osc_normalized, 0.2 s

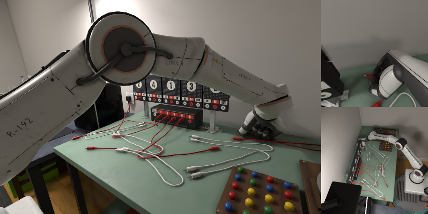R 834 -312 783, 29 48 -83, 86 -51 1, 3, tips 24 48 154, 25 85 156, 9 61 104, -14 57 94, -30 56 84. Base. Camera 125 -385 1097, 77 58 -28, 59 -81 -6

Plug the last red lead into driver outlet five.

[-0.003, 0.005, -0.013, 0.000, 0.000, 0.000, 0.96, 0.000, 0.000, 0.000, 0.000, 0.000, 0.000, -0.006, 0.005, 0.010, 0.000, 0.000, 0.000, 0.000, 0.000, 0.000, 0.000, 0.000, 0.000]
